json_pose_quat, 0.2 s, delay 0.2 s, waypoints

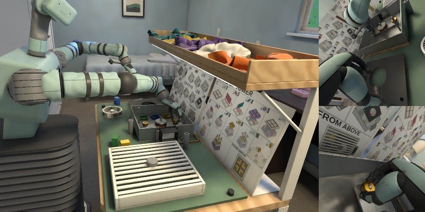R 664 -40 50, 11 -16 -98, 54 -82 19, 20, tips 13 23 105, 18 55 105, 3 57 105. L 499 285 145, 1 0 -100, -64 77 0, 19, tips 14 -17 90, 14 -61 92, 5 -36 62. Base. Camera 296 -978 521, 27 89 -37, 96 -27 4
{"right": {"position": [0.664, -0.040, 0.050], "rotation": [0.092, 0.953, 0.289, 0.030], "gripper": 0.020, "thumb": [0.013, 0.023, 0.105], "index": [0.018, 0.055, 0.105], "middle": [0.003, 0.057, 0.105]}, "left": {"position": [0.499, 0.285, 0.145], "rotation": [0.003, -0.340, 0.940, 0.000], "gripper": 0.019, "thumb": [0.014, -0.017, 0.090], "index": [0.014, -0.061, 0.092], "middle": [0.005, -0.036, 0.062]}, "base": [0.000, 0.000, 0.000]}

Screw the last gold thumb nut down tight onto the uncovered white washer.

{"right": {"position": [0.663, -0.040, 0.050], "rotation": [0.093, 0.942, 0.322, 0.029], "gripper": 0.006, "thumb": [0.013, 0.026, 0.105], "index": [0.018, 0.054, 0.105], "middle": [0.003, 0.056, 0.105]}, "left": {"thumb": [0.013, -0.017, 0.090], "index": [0.014, -0.061, 0.091], "middle": [0.005, -0.037, 0.062]}}
